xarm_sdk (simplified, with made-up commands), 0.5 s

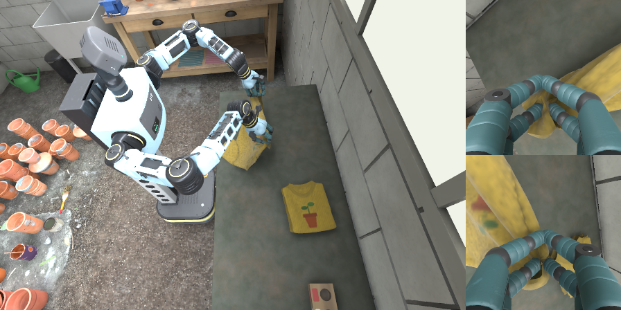R 590 -80 1002, 46 0 -89, 85 -30 44, 0, tips 18 -4 131, 19 5 133, -19 7 130, -19 -9 130. L 574 205 985, 46 0 -89, -50 -82 -26, 0, tips 19 3 130, 19 -5 132, -19 -6 130, -19 12 130. Base. Camera 535 -618 1805, -10 50 -86, 99 0 -11
right.set_servo_cartesian([589.8, -79.9, 1002.1, 153.5, -8.0, 74.7])
right.set_gripper_position(0)
right.move_thumb(18.3, -3.8, 130.8)
right.move_index(18.6, 4.9, 132.8)
right.move_middle(-18.6, 6.6, 129.6)
right.move_ring(-18.6, -9.4, 130.4)
left.set_servo_cartesian([574.4, 205.3, 985.0, -163.8, -22.5, -37.8])
left.set_gripper_position(0)
left.move_thumb(18.6, 3.4, 130.5)
left.move_index(18.6, -5.4, 132.4)
left.move_middle(-18.6, -5.8, 129.9)
left.move_ring(-18.6, 11.6, 130.4)
base.move(0.0, 0.0, 0.0)

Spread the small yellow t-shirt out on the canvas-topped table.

right.set_servo_cartesian([525.0, -79.1, 1061.9, 159.3, -5.9, 74.7])
right.move_thumb(18.4, 25.4, 109.7)
right.move_index(18.6, -38.2, 94.4)
right.move_middle(-18.6, -30.3, 99.5)
right.move_ring(-18.6, 29.9, 99.8)
left.set_servo_cartesian([501.1, 204.6, 1029.8, -166.8, -17.0, -38.5])
left.move_thumb(18.6, -23.8, 110.4)
left.move_index(18.6, 36.6, 95.0)
left.move_middle(-18.6, 31.7, 98.8)
left.move_ring(-18.6, -28.3, 101.1)
base.move(0.1, -0.2, 0.0)
